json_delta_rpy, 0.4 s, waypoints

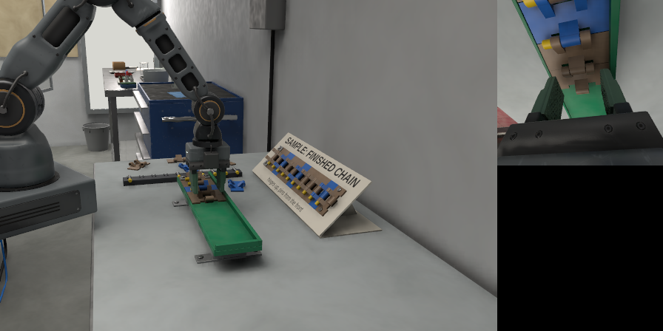R 400 -229 85, 0 1 -100, 87 -48 -1, 52. Base. Camera -300 -1019 459, 70 65 -29, 69 -72 2

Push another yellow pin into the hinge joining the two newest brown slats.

{"arm": {"position": {"x": -3.3, "y": 59.3, "z": 11.6}, "rotation": {"roll": -0.1, "pitch": 0.0, "yaw": 34.2}, "grip": 0.32}, "base": {"forward": -0.1, "left": 0.0, "turn_left": 0.0}}
